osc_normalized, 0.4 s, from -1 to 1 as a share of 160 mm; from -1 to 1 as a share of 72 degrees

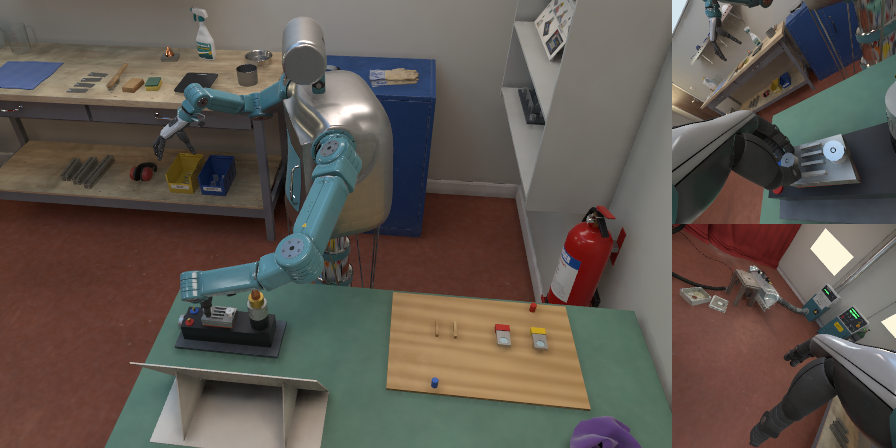R 472 -315 249, 0 0 -100, 100 0 0, 96, tips 15 -12 123, 21 106 124, 4 106 125. L 438 304 113, 0 0 -100, -8 100 0, 19, tips 15 -29 125, 24 -63 125, 7 -64 125. Base. Camera 338 1417 1283, -19 -75 -64, -97 25 -1

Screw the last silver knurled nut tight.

[0.000, 0.000, 0.000, 0.000, 0.000, 0.000, -1.00, 0.000, 0.000, 0.000, 0.000, 0.000, 0.000, 0.000, 0.000, 0.000, 0.000, 0.001, 0.001, -0.001, 0.000, -0.119, 0.96, 0.010, -0.095, -0.024, -0.004, 0.030, -0.007, -0.003, 0.043, -0.015, 0.000, 0.000, 0.000]
